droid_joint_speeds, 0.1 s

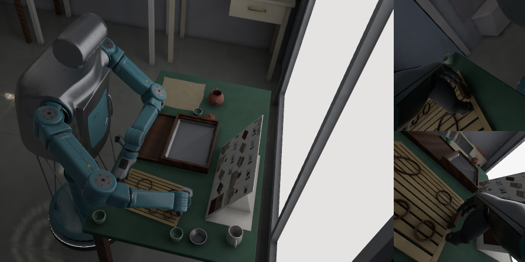R joints 85 39 -100 63 127 -52 -76, 571 -220 30, 0 0 -100, 16 99 0, 59, tips 16 10 125, 21 84 126, 4 84 125. L joints 63 0 -89 96 57 -57 -5, 292 -169 30, 0 0 -100, 16 99 0, 59, tips 15 -10 124, 21 -84 125, 4 -84 125. Torso joints 253. Base. Camera 687 -1013 1280, -8 70 -71, 98 19 8

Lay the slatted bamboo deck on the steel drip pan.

[0.00, 0.00, 0.00, 0.00, 0.00, 0.00, 0.00, 0.60, -0.010, 0.035, 0.000, 0.000, -0.033, 0.000, 0.000, -0.045, 0.000, 0.00, 0.00, 0.00, 0.00, 0.00, 0.00, 0.00, 0.62, 0.000, -0.046, 0.000, 0.000, 0.035, 0.000, 0.000, 0.035, 0.000, 0.000, 0.000, 0.000, 0.00]
